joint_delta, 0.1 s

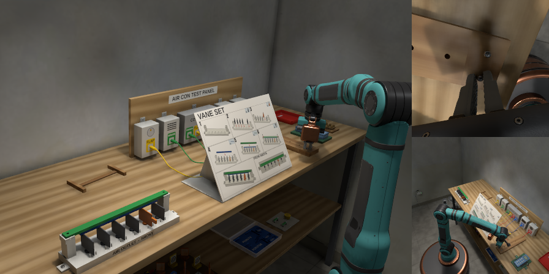R joints 38 -1 108 0 72 -159, 514 -356 36, 0 1 -100, -86 -52 0, 11. Base. Camera -306 1039 649, 67 -65 -36, -67 -74 6

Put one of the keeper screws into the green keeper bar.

R500500500500500500489 B500500500
